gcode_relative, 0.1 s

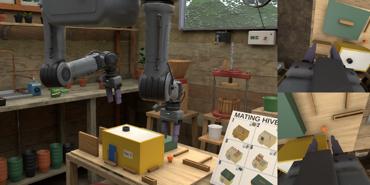R 364 -86 926, -9 1 -100, -10 -100 0, 47. L 370 245 1044, 17 -2 -98, -10 -100 0, 50. Base. Camera -721 -776 1338, 77 61 -17, 62 -78 1

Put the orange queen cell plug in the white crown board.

T1 G91 G1 X0.8 Y-2.2 Z-15.5 A0.1 B0.7 C0.0 S47.1
